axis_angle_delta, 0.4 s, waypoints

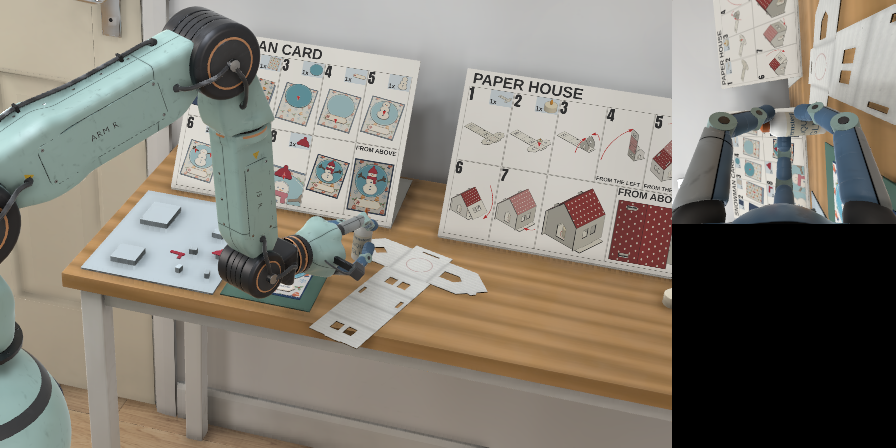R 611 -160 85, 98 -15 -16, -7 51 -86, 31, tips 0 -20 146, 19 11 146, -24 14 147. Base. Camera -719 -980 1014, 72 47 -50, 57 -82 5

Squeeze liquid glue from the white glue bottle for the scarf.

position: 0.1 -0.2 -2.6; rotation: -0.98 0.14 0.16 6.4; gripper: 1.6; thumb: 0.0 0.4 -0.1; index: -0.5 0.0 -0.1; middle: 0.9 -0.6 -0.4
base: 0.0 0.0 0.0
